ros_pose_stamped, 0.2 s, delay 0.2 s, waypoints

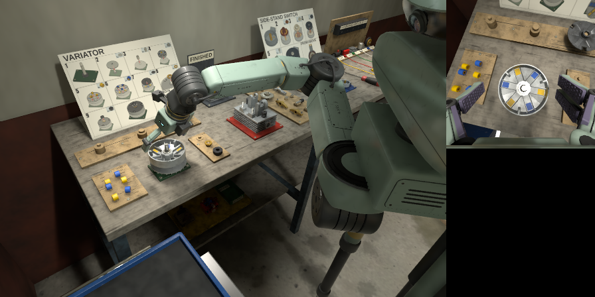R 687 -218 954, 44 -26 -86, -51 -86 0, 120. Base. Camera 405 413 1449, 13 -78 -62, -98 -18 2
pose: {position: {x: 0.6873, y: -0.2179, z: 0.9540}, orientation: {x: 0.929, y: -0.255, z: 0.258, w: 0.069}}
gripper: {position: 0.1200}
base: {forward: 0.0000, left: 0.0000, turn_left: 0.000}

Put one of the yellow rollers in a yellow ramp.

pose: {position: {x: 0.7474, y: -0.1563, z: 0.9740}, orientation: {x: 0.909, y: -0.326, z: 0.247, w: 0.086}}
gripper: {position: 0.0800}
base: {forward: 0.0001, left: 0.0002, turn_left: 0.000}
